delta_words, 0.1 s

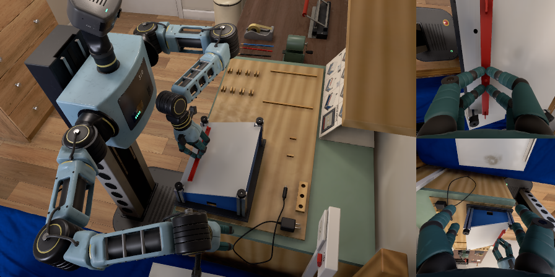R -72 780 290, 4 95 32, -99 0 12, 100, tips 19 -58 131, 19 58 131, -19 58 131, -19 -58 131. L -108 864 610, 24 97 -7, 93 -25 -27, 0, tips 19 8 129, 19 -8 129, -19 -8 129, -19 8 129. Base. Camera 1793, -7 79 61, 100 9 0

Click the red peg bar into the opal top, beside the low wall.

R right 0 open 1t500500500i500501500m500500500r500500500 L left 4 down 3 away 5t500486493i500523486m500524485r500477486 B500500500
